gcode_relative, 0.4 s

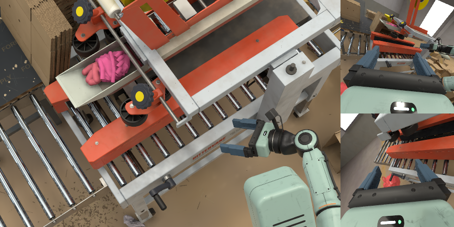R 132 -382 986, 92 -7 -40, -23 -90 -37, 94. L 256 86 1047, 33 -94 -7, -91 -34 22, 94. Camera 164 101 2480, 10 -33 -94, -98 -19 -3

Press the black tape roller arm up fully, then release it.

T1 G91 G1 X59.9 Y-35.7 Z-44.5 A8.9 B-7.1 C-11.8 S94.0
